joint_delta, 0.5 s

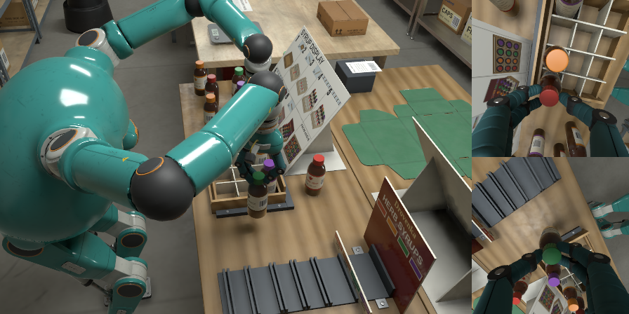R joints 144 85 -98 110 115 -90 -99, 466 -252 187, 0 1 -100, -87 49 0, 18, tips 0 -18 144, 12 17 146, -12 17 146. L joints 136 44 -90 89 -70 83 -100, 514 8 134, 2 -1 -100, -99 -15 -2, 25, tips 0 21 144, 12 -21 146, -12 -20 146. Torso joints 366. Base. Camera 291 -908 856, 13 73 -67, 99 -17 1

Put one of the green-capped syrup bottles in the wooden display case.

R586345521330582419578485t500531483i500474488m500475488 L538571506479536557439512t500506501i500495500m500494500 B500500500
